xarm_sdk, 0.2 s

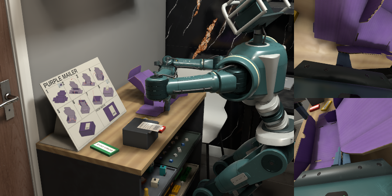R 558 -70 802, -10 81 -58, 99 9 -4, 3. L 398 110 805, 11 -24 -96, 9 -96 25, 0. Base. Camera -313 1514 1489, 47 -80 -37, -86 -51 -1
right.set_servo_cartesian([557.9, -69.5, 802.3, -175.7, -54.1, 91.9])
right.set_gripper_position(20)
left.set_servo_cartesian([397.8, 110.5, 805.1, 165.3, -4.8, 6.9])
left.set_gripper_position(0)
base.move(0.0, 0.0, 0.0)

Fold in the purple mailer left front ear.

right.set_servo_cartesian([557.9, -69.2, 800.0, -176.0, -54.2, 92.2])
right.set_gripper_position(0)
left.set_servo_cartesian([422.5, 116.6, 805.1, 165.4, -2.6, 6.3])
left.set_gripper_position(1)
base.move(0.1, 0.0, 0.0)
